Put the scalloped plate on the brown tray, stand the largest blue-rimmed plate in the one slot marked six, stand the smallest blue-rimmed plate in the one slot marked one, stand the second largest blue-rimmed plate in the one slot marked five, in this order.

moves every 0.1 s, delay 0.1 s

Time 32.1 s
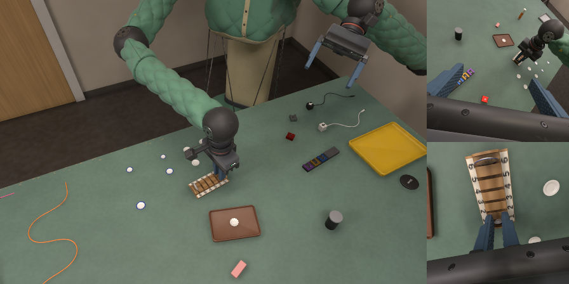C549 R506690375500600500441500580014e431641478 L577628412453557433412478543110e698666492

hold
hold
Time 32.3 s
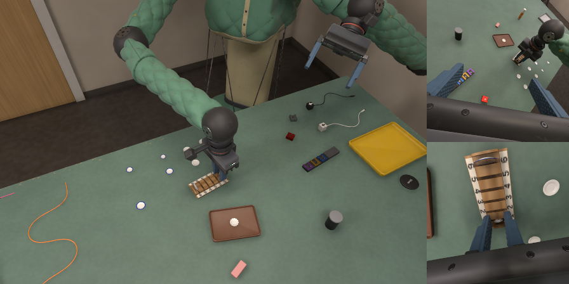C549 R506690375501600500441500580023e431642478 L577628412453557433412478543110e698666492

hold
R499498501
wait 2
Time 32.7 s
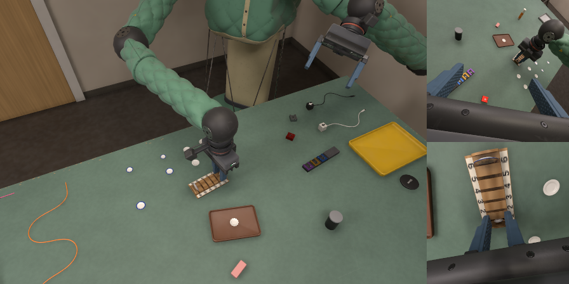C549 R506690375501600500441500580023e431642478 L577628412453557433412478543110e698666492

hold
R498492501499499500500
R495486499497498500513
